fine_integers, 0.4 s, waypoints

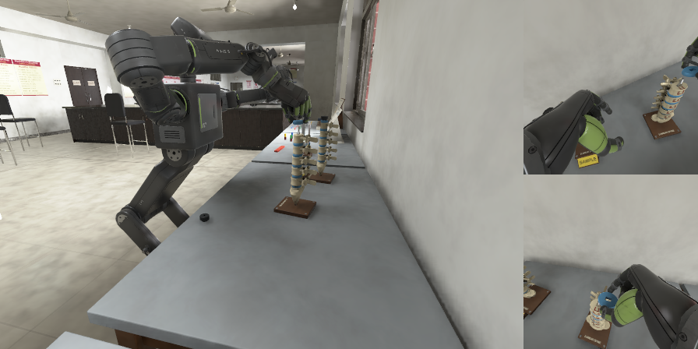R 480 -159 315, 10 47 -88, 98 -20 0, 16, tips 15 24 124, 15 67 125, 7 44 66, -10 42 59, -22 41 53. L 456 72 291, -3 -41 -91, -100 7 0, 32, tips 15 -14 124, 15 -79 125, 7 -44 74, -10 -40 66, -22 -40 59. Base. Camera 565 -941 391, -24 92 -31, 97 25 -1
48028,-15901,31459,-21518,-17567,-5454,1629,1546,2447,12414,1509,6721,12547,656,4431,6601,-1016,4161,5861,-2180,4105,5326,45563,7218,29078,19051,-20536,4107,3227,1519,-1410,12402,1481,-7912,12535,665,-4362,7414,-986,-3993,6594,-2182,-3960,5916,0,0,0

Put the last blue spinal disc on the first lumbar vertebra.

48030,-13934,30097,-21600,-17472,-5467,111,1509,2984,12313,1569,6163,12430,652,4441,6553,-1066,4223,5771,-2142,4107,5335,45593,7303,29056,19046,-20532,4109,3263,1523,-1382,12462,1477,-7918,12532,666,-4364,7426,-991,-4026,6556,-2166,-3961,5921,0,-6,1
